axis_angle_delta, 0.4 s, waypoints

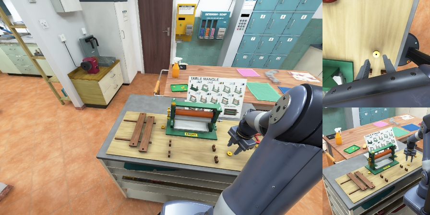R 417 -164 75, 0 0 -100, -91 -41 0, 39. Base. Camera 24 164 662, 75 10 -66, 14 -99 0

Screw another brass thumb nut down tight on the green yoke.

position: 0.0 -0.1 -5.0
base: 0.0 0.0 0.0
